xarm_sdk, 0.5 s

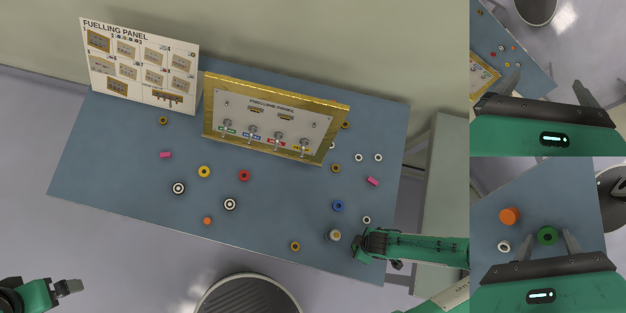R 213 -503 18, -2 -1 -100, -58 82 0, 59. L 441 237 634, 0 0 -100, 0 100 0, 110. Base. Camera 371 -102 1324, 24 -11 -97, -42 -91 0
right.set_servo_cartesian([212.7, -502.8, 18.4, 179.9, -1.0, -144.6])
right.set_gripper_position(458)
left.set_servo_cartesian([441.3, 236.8, 633.7, -180.0, -0.2, -179.9])
left.set_gripper_position(850)
base.move(0.0, 0.0, 0.0)

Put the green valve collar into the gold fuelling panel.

right.set_servo_cartesian([213.0, -503.0, 16.1, 180.0, -1.1, -144.6])
right.set_gripper_position(149)
left.set_servo_cartesian([441.3, 237.3, 633.6, -180.0, -0.1, -179.9])
